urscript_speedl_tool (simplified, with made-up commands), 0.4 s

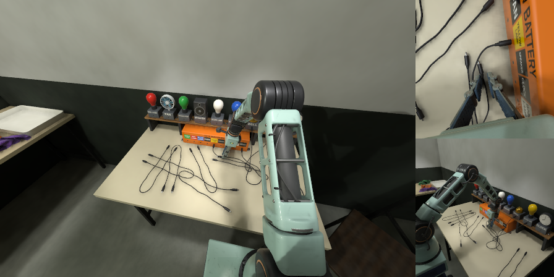R 106 667 564, -17 98 1, 11 0 99, 18. Base. Camera 1512, 0 68 73, 100 0 0

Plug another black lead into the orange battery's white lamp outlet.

speedl(in_tool([0.038, -0.007, 0.012, 0.00, 0.00, 0.00]), a=5)
rq_move(222)
set_base([0.000, 0.000, 0.000])
